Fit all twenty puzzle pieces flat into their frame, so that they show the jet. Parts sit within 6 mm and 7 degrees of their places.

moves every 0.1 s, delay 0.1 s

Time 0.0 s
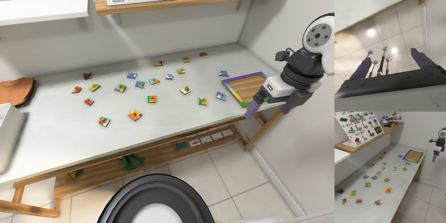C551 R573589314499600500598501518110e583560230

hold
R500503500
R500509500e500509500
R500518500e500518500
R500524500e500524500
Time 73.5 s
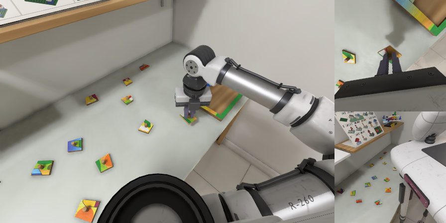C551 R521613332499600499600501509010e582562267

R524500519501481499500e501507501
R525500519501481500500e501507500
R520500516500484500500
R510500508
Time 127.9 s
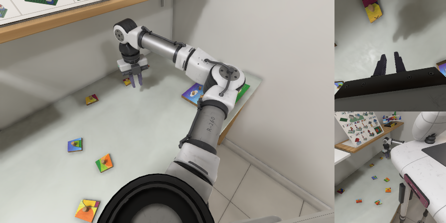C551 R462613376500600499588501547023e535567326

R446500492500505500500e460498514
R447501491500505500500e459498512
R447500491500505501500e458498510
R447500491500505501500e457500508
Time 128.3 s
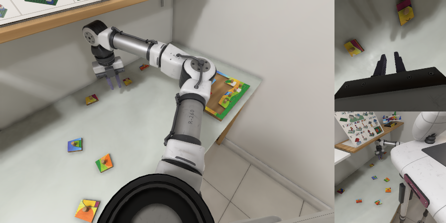C551 R439613373500600499592500539023e517566332

R448501491500504500500e454499506
R454504492e460500503
R463508494
R476510496
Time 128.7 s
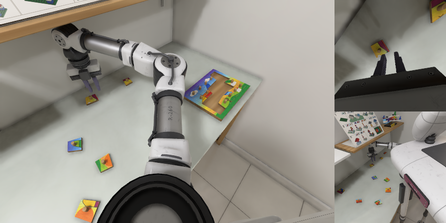C551 R417614369500600499594500534023e498566335

R488511498
R495508499
hold
hold
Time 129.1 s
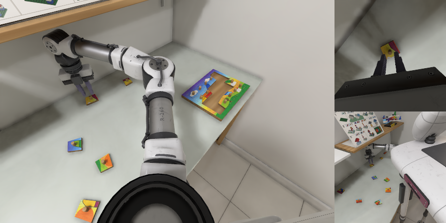C551 R410618368500600499594500534023e492568335

hold
R501503501
R500507501
R500511500
R500513500
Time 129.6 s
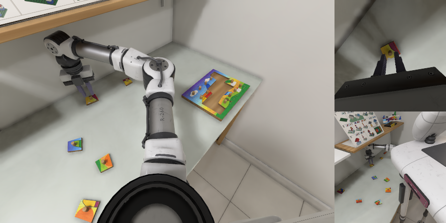C551 R410620369500600499594500534023e492569335

R501512500
R500509500500501500477
R500505500
R500503500
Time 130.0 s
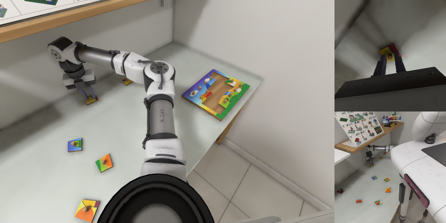C551 R410624368500600499594500534023e493572335

R500501500
hold
hold
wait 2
R500494500e502493499
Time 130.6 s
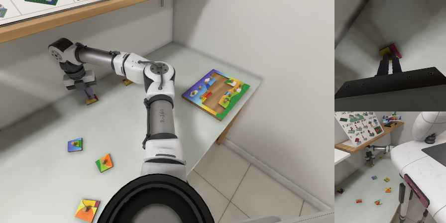C551 R410625369500600499594500533010e493572336

R501486500
R506478501500499500500
R514475502500497500500
R528479504500492500500
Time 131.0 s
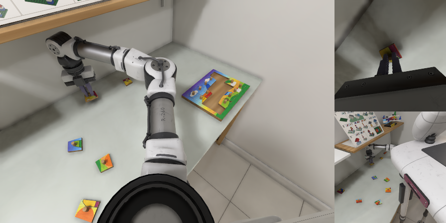C551 R412618369500600499594500534010e494569335

R540486505500488500500e537493497
R549493506500484500500e545497495
R553497506500482500500e547501493
R555500507499481500500e546503491
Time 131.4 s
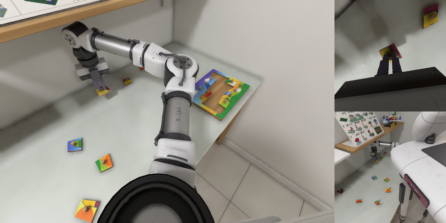C551 R430613371499600500585501552010e508566334

R555501507499481499500e543504489
R555500507500482499500e543503486
R555500507500482500500e542504484
R555500507500481500500e539504483
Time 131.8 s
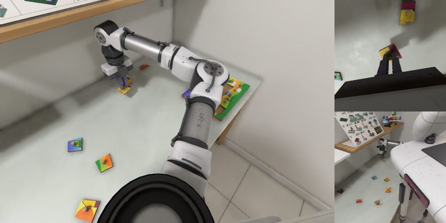C551 R454613373499600500567501574010e528567329

R555501507500481500500e536503482
R555500507500482499500e535504480
R555500506500482499500e533504479
R555500506500481500500e530503479
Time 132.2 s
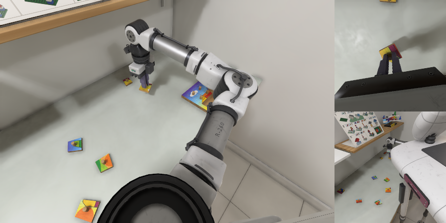C551 R478613376499600500544501590010e544570321

R555500507500481500500e527502479
R555500507500481499500
R555500507500481499500
R555500507500481500500e520503481
